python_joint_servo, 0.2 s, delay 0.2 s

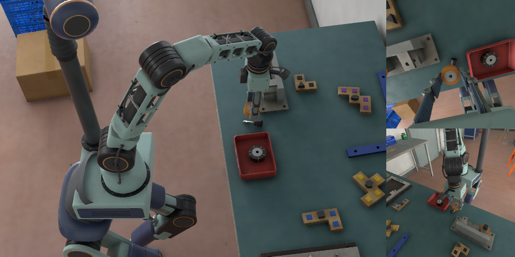R joints 0 23 36 101 -12 65 33, 417 223 899, -8 -2 -100, 13 -99 1, 51. Torso joints 222. Base. Camera 393 -1028 2455, -8 60 -80, 100 4 -7
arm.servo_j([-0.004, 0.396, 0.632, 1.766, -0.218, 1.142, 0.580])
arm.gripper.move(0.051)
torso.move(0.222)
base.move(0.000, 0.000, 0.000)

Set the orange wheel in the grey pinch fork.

arm.servo_j([-0.179, 0.534, 0.652, 1.588, -0.265, 1.226, 0.752])
arm.gripper.move(0.041)
torso.move(0.223)
